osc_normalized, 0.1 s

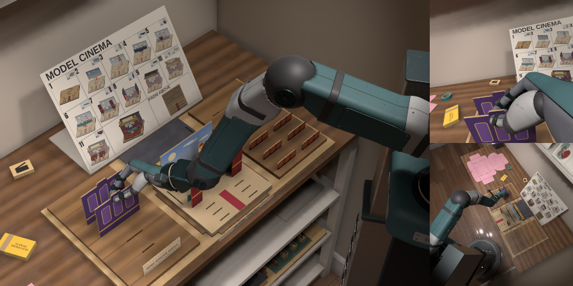R 33 -706 137, 48 -63 -60, -78 -63 4, 1, tips 15 38 124, 21 53 125, 4 55 126. Base. Camera 966 -268 1380, -67 -14 -73, -21 98 0

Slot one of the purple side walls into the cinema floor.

[0.001, -0.001, 0.044, 0.000, 0.000, 0.000, 1.00, 0.000, 0.006, -0.001, 0.000, 0.000, 0.000, 0.000, 0.000, 0.000, 0.000, 0.000, 0.000]
